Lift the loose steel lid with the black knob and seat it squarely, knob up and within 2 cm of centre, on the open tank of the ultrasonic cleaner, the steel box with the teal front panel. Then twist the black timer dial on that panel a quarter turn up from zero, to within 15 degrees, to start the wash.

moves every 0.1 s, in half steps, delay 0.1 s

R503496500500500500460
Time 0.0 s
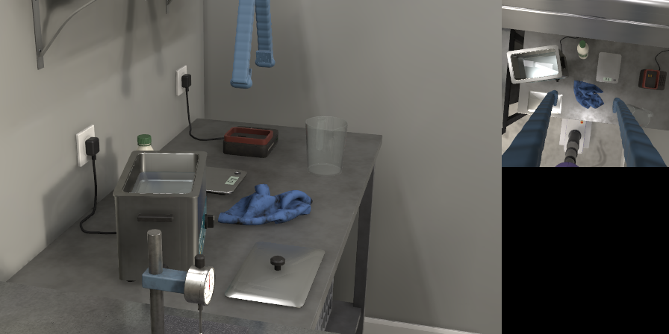C522 R502617698500600500527500596190e599478662

R507502485500498503460
R511510463498498506460
R518518435497496510460
R524530415496494515460
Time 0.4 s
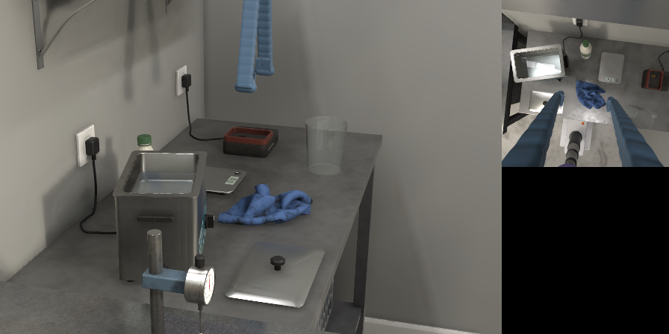C522 R503619693497600499525502597144e601476660

R527536402494496518460
R528536400492498519460
R527540402494498518468
R526542403494500518500
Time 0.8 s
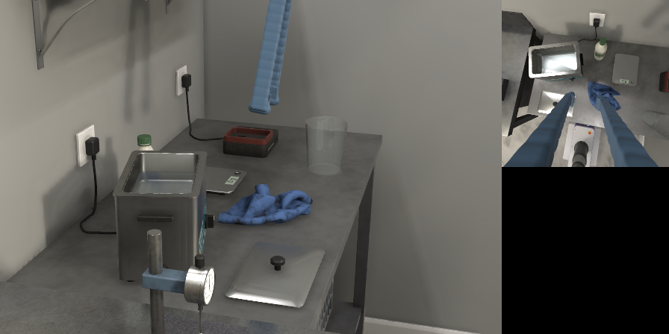C522 R509629669482598496522508597062e615465650

R523544403495502516500
R523548406495502516500
R521552409497500513500
R520556411500500513500
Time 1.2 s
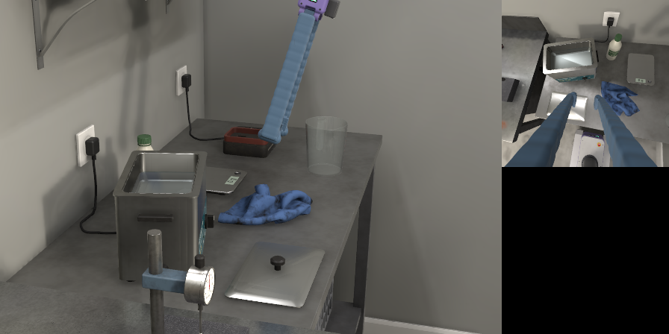C522 R513639651471596495522512597062e619462644

R517560414503498512500
R519564418508494512500
R515570423510490510500
R510574423510490510500
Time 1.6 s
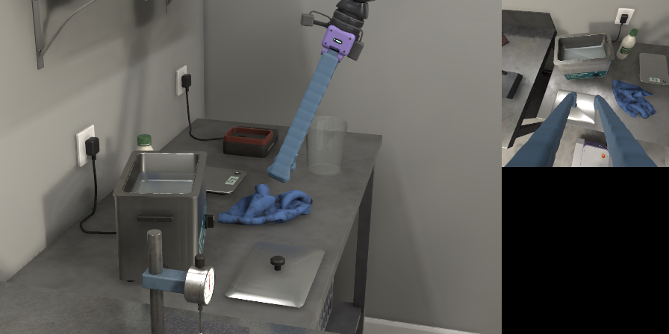C522 R517656631461592499517508598062e613465631

R505580433510494510500
R497580436508496509500
R495580452505496507500
R493574474503500505500
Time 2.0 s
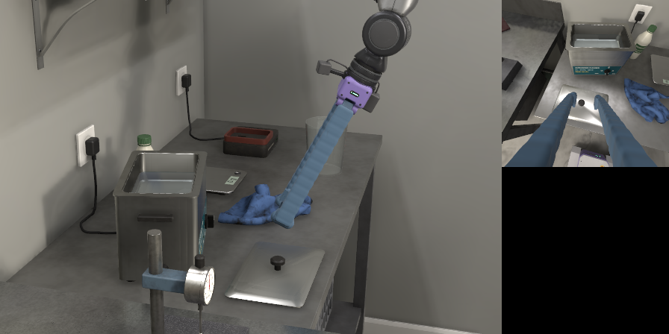C522 R518672620456590505514501599062e600473621

R490556487
R493538492500500503500
R497520500
hold
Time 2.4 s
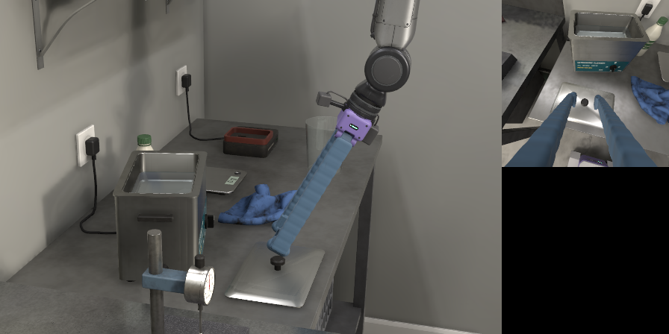C522 R516684617454588507514500599062e588484614

hold
hold
R503498500
hold
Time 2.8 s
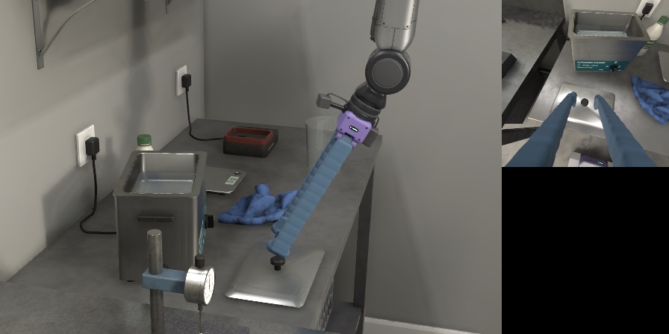C522 R516685617454588506514500599062e586485614

hold
R503496500
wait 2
R500500500
R497516500
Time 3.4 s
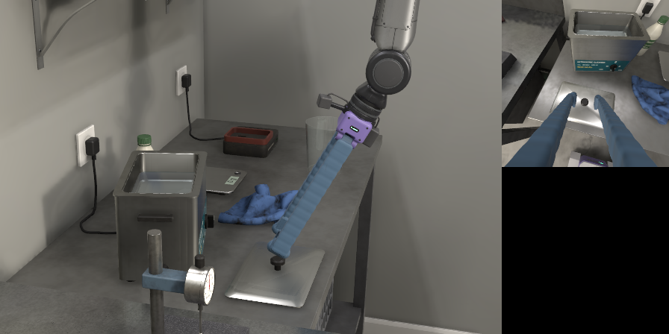C522 R516685617454588506514500599062e586485614

R492532501
R487542500502500501500
R490542500
R494532501
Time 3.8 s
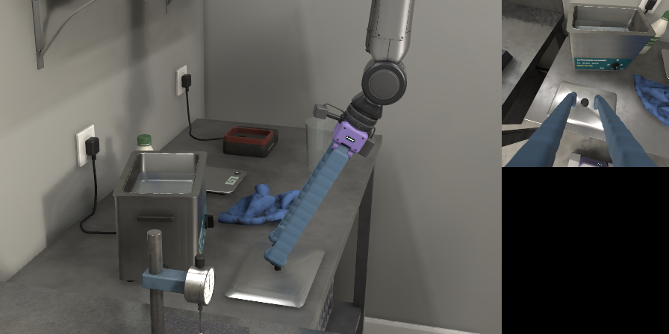C522 R514692617454588507514500599062e579493613

R496520502
hold
R501500498
hold
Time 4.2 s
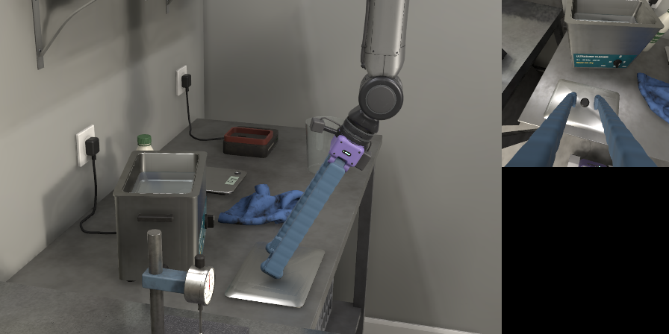C522 R513697618453588507514500599062e576496612

hold
hold
hold
R500496500
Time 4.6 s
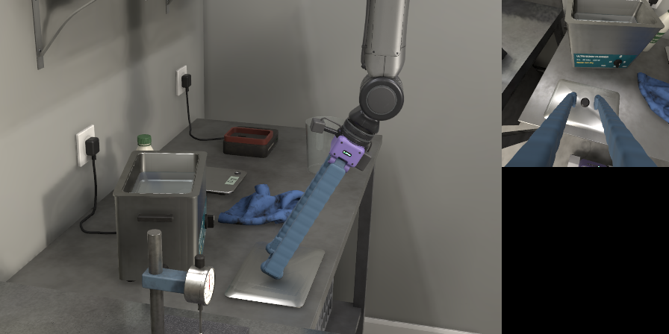C522 R513697618453588507514500599062e576496612

hold
R500496500
hold
hold
hold
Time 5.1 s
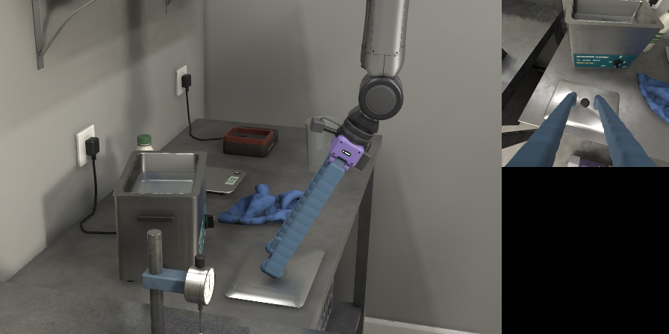C522 R513697618453588507514500599062e576496612

R503496500500500500460
R503496500500500500460
R500496500500500500460
R500498500500500500467
hold
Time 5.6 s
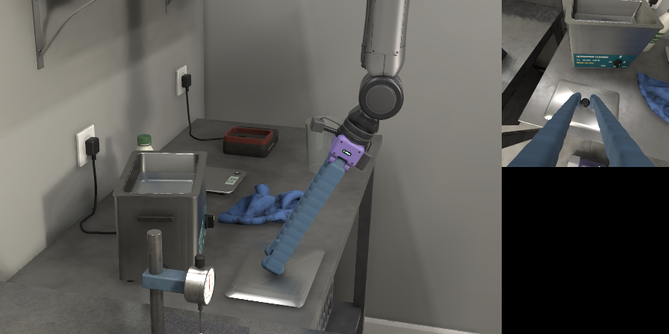C522 R513696618453588507514500599030e576496612

hold
R503488500
R503474500
R500452500500498500500
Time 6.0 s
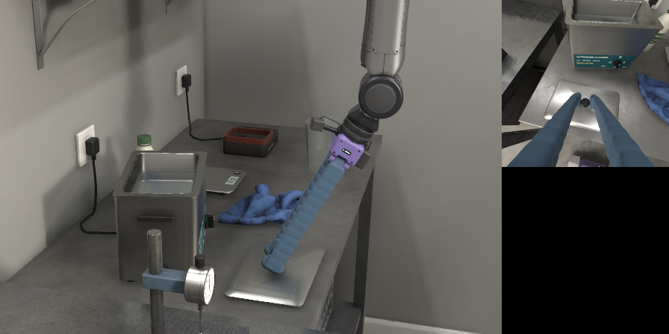C522 R513695618453588507514500599030e577496612

R500432500500494500500
R503414500500490500500
R503400500500488500500
R500392500500486500500
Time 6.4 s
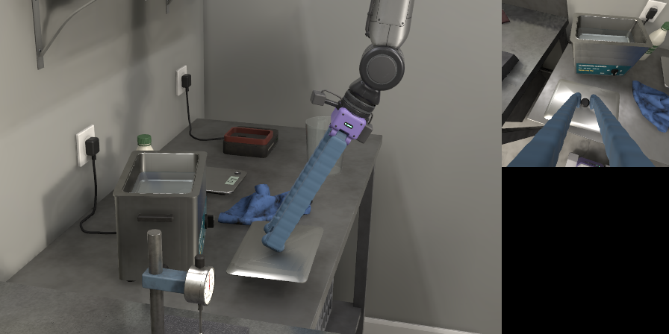C522 R513680617453588504508500600030e587485616

R493392502500486500500
R485396503500486500500
R477396507499488502500
R463402511499490502500
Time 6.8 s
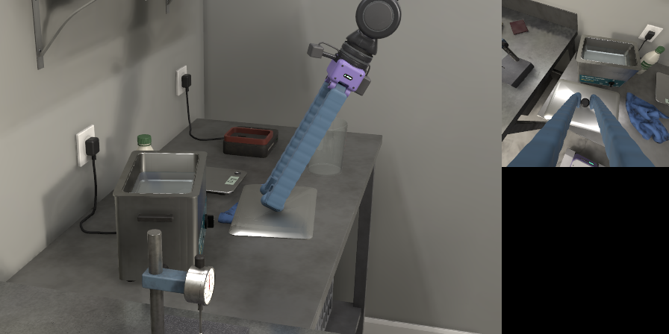C522 R511658618454589499498500600030e606469623

R449408516500490503500
R434424519500492503500
R422438525500494503500
R409454528
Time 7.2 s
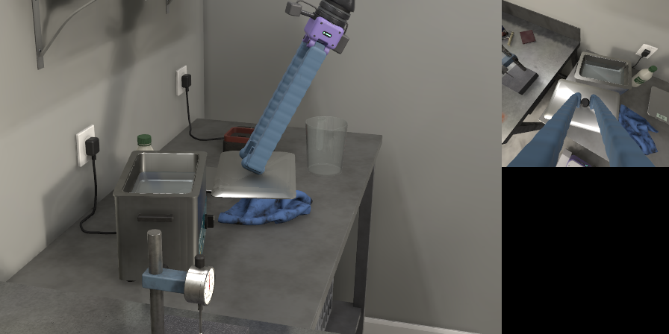C522 R497639623455589495490500600030e615464629

R404472528502496504500
R402488530
R401492531
R402496530
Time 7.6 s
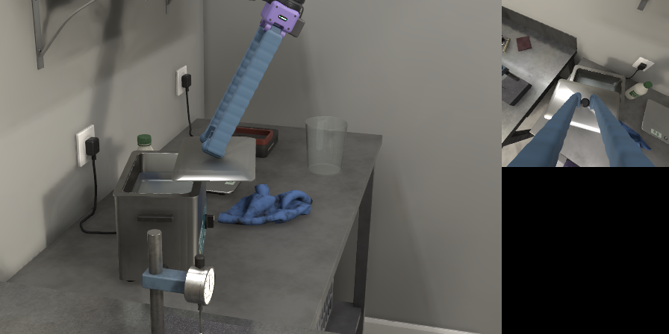C522 R478636629455589495488500599030e607468632

R404500528499500504500
R412504527
R427510524501500506500
R448514515
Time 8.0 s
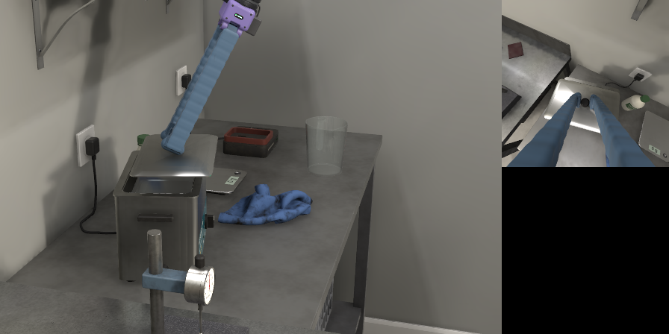C522 R456638636455589494488501599030e591480636

R471518508
R489514504500502503500
hold
hold
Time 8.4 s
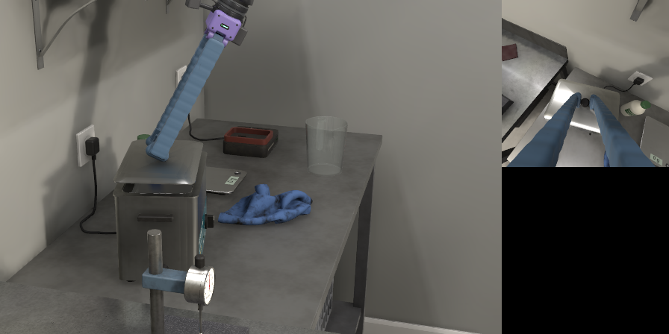C522 R451641637453588495489500599030e587483637

hold
hold
R502508504
R499520507
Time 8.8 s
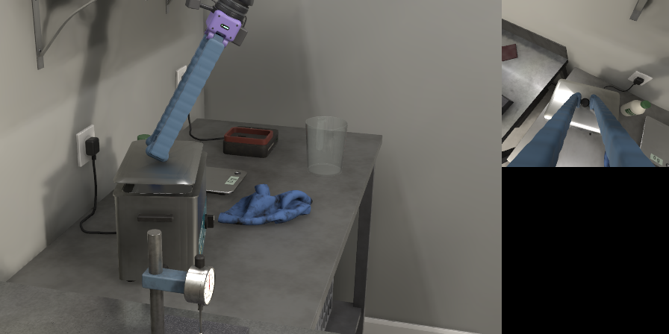C522 R451641637453588495489500599030e587483637

R498522506
R500516503
R504510501
R508508499
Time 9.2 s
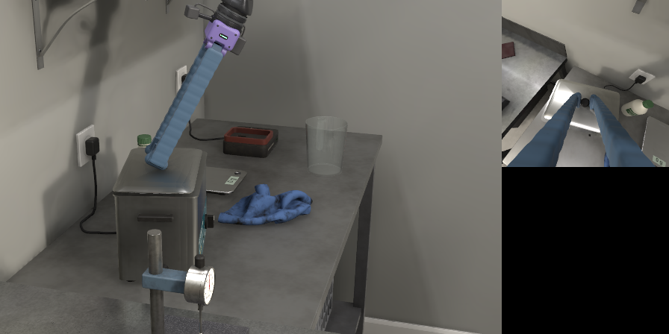C522 R451646638453588495488500599030e585486638

R514510496
R519512492
R511512496
R499508504
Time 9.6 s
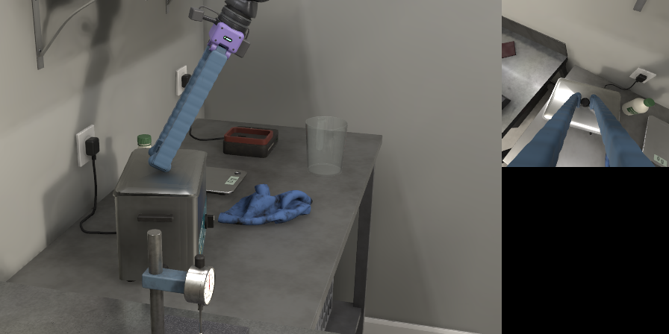C522 R452648637452588494488500599030e585485637

R499502507
hold
hold
R502496501500500500500
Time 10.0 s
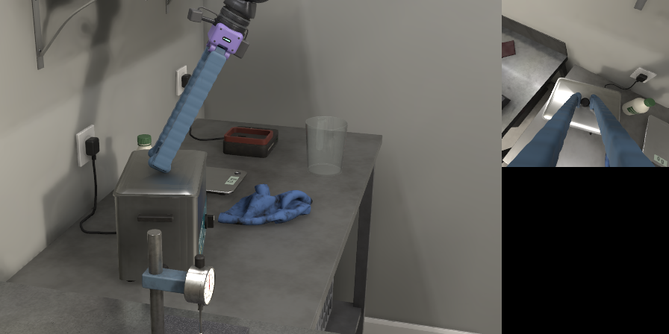C522 R452648638453588494488500599029e585486637

hold
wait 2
R503494500
hold
hold
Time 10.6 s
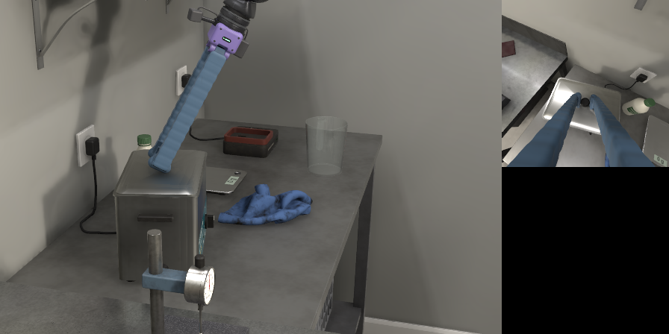C522 R452648638453588494488500599029e585486637

hold
R503496500500500500525
hold
hold
hold
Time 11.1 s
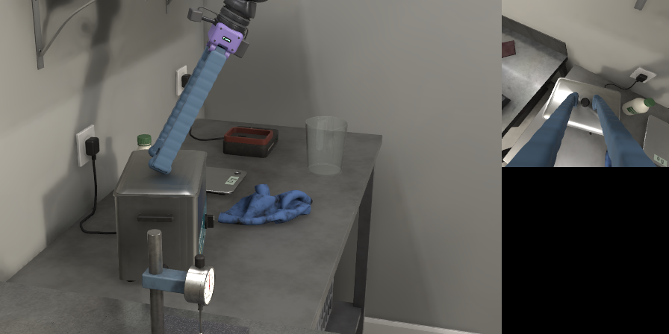C522 R452648638453588494488500599054e585486637

R503494500
R509480502502500504500
R522466505504502508500
R554460512506508512500
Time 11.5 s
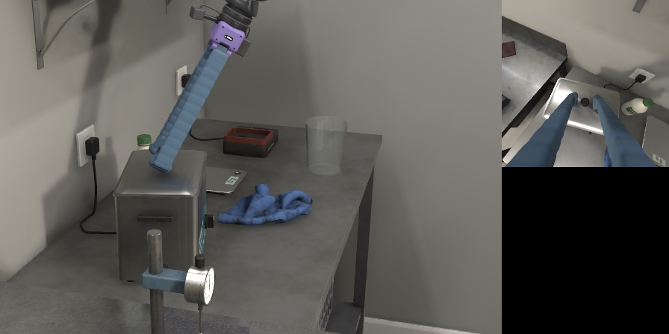C522 R453646638452587495488499599055e586484637

R579466519506512518500
R588480521507514521500
R584492523507514521500
R575504524507512521500
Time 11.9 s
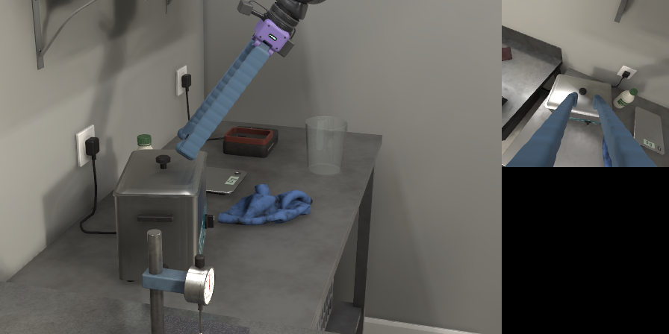C522 R469640641440580504498494600055e600473634

R569512532508510519500
R560518527508506519500
R553526519509500517500
R545538518506498518500
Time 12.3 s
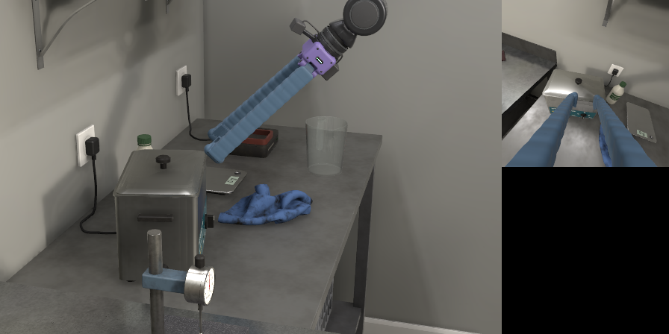C522 R484644647427567511504488599055e601472634

R537546514504496518500
R527552511502496517500
R518554509498496516500
R511554506494496518500
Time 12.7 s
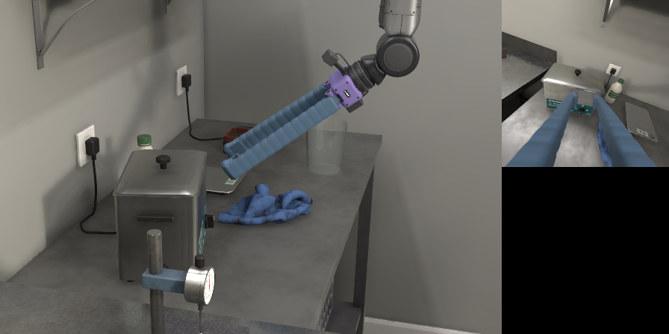C522 R490654650420559510503487599055e589482637

R505552507494494518500
R503548505494496518500
R505544504494498518500
R505544504494498518500
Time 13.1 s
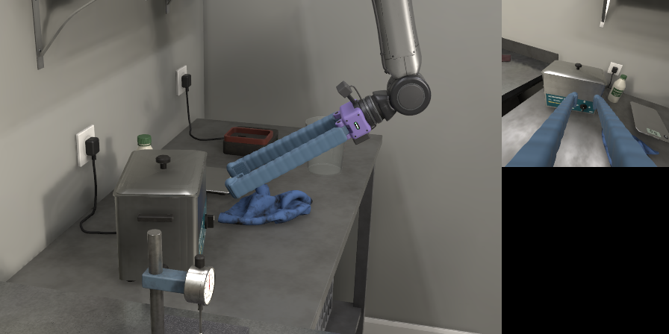C522 R492667651412547505502493600055e565510648

R502544504492498519500
R502544504492498519500
R503544502495498519500
R502544504497498520500
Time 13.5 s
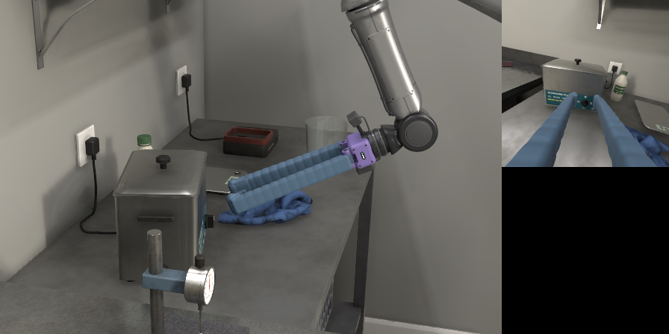C522 R492676652407538502501498600055e555531655

R499544504497500520500
R500540503498500519500
R502532501499500514500
R503518502500500510500
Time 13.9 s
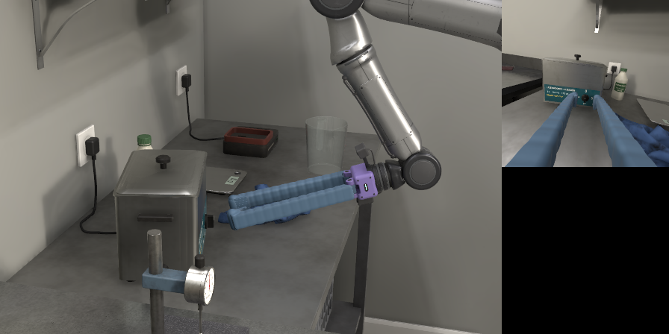C522 R492686653403524501501500600055e545565662

R503506500
hold
hold
R499496502500500500469
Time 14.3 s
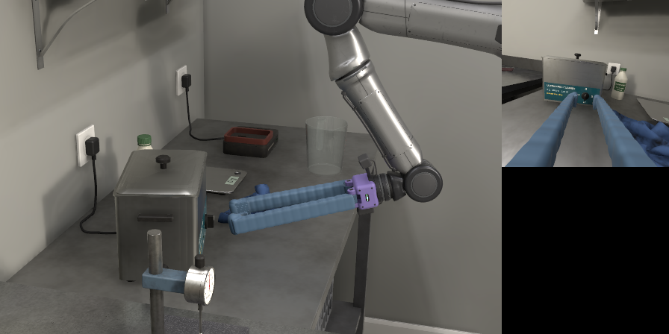C522 R492687653403522501501500600055e545568663

R489500501
R477502500
R470506499
R466506501
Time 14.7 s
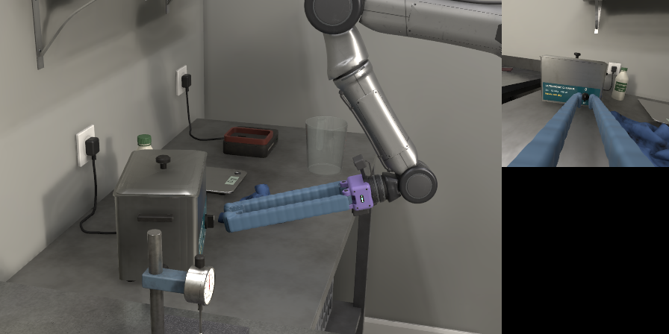C522 R488688653402522501501500600024e545568662

R469504501
R473502499
R481502498
R486500499
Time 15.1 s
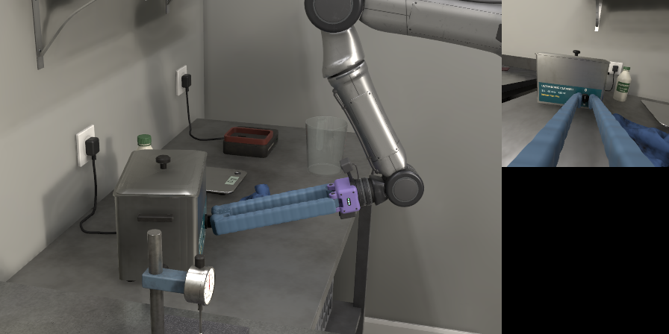C522 R481690653402522501501500600024e545567660

hold
hold
hold
hold
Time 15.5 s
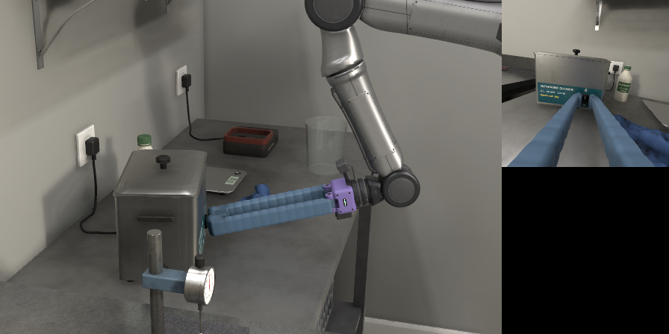C522 R480690653403522501501500600024e544566659

R500496500500500500476
hold
hold
hold
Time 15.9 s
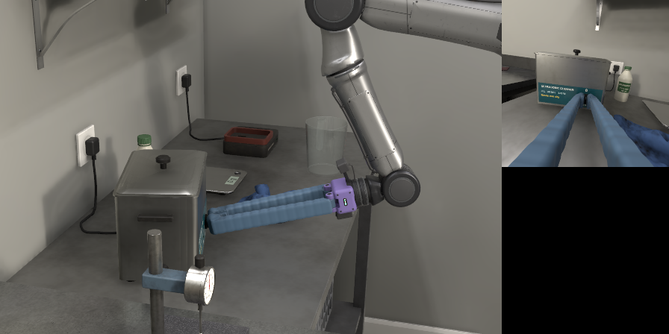C522 R480690652403522501501500600007e544566659

R500496503496502499500
R500496503477506500500
R500496503456510501500
R500496503436516500500
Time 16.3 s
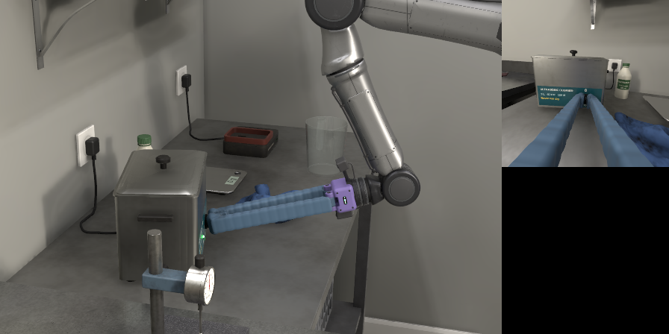C522 R480690652403523500504516599007e545565660

R500496503425520502500
R500496503420522501500
R498496503419522499500
R498496503419522499500
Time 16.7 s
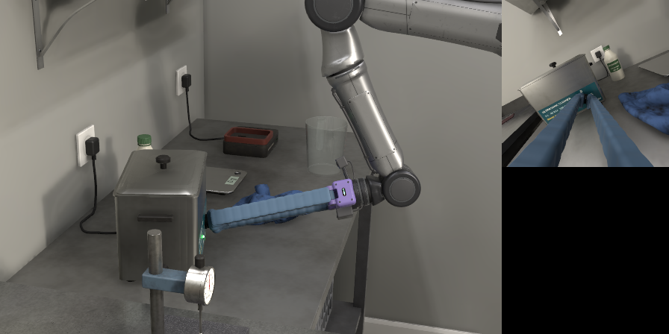C522 R480690652402522499515567573008e545566661

R498496503419522499500
R498496503420522498500
R498498503420520498500
R498498503423520500500
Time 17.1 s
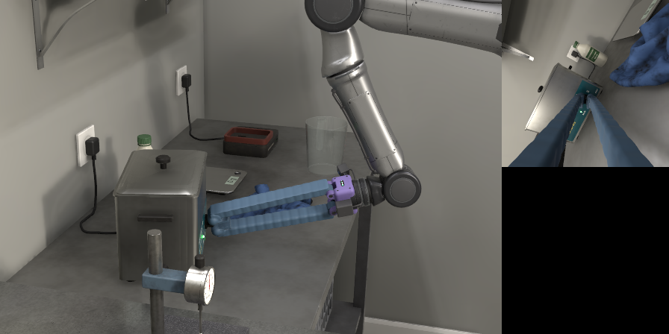C522 R480690652403522501522595520007e545566660

R498496503436516500500
R496496502452512500500
R496496502474508500500
R496496502492506501500
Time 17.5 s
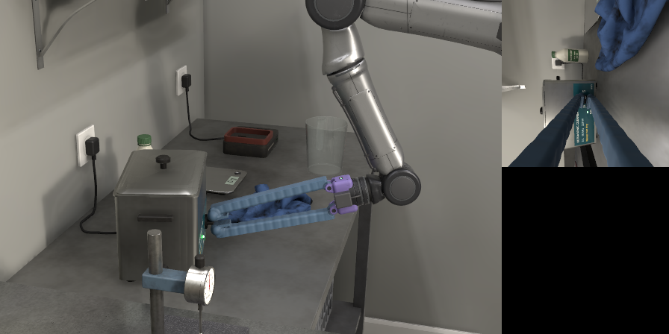C522 R481690652403523500522596484006e545565660

hold
hold
R502496501500500500500
hold
